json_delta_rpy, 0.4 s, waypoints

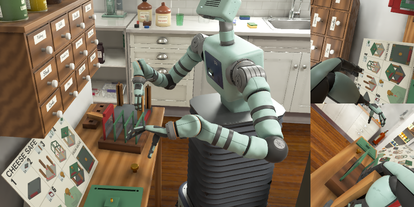R 451 -90 862, 0 14 -99, 42 90 13, 31, tips 13 17 104, 18 61 105, 4 61 105. L 543 351 939, 69 16 -71, -64 58 -50, 81, tips 13 10 103, 18 -89 104, 3 -90 105. Base. Camera 712 1263 1583, -22 -86 -45, -97 24 0

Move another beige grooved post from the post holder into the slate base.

{"right": {"position": {"x": -0.7, "y": -0.3, "z": -17.9}, "grip": 0.36, "thumb": {"thumb_x": 0.0, "thumb_y": 2.7, "thumb_z": -0.4}, "index": {"index_x": 0.0, "index_y": 0.1, "index_z": 0.0}, "middle": {"middle_x": 0.0, "middle_y": 0.2, "middle_z": 0.1}}, "left": {"position": {"x": -0.5, "y": 0.0, "z": 0.2}, "thumb": {"thumb_x": -0.1, "thumb_y": -0.1, "thumb_z": 0.0}, "index": {"index_x": 0.0, "index_y": 0.1, "index_z": 0.0}, "middle": {"middle_x": 0.0, "middle_y": 0.1, "middle_z": 0.0}}, "base": {"forward": 0.3, "left": 0.0, "turn_left": 0.0}}
